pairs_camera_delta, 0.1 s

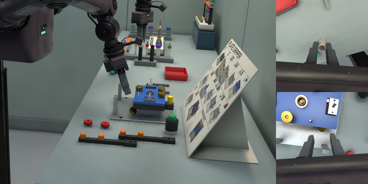R -39 -10 1384, 28 92 29, 17 25 -95, 36. L 13 -220 1748, -6 95 31, -48 25 -84, 17. Base. Camera 525, 6 -95 -32

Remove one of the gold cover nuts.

R: position x=+3 y=+18 z=+7 rotation rx=+1.3 ry=+3.0 rz=+0.9 grip=-35 | L: position x=+1 y=+0 z=+0 grip=-17 | base forward=+0 left=+0 turn_left=+0.0
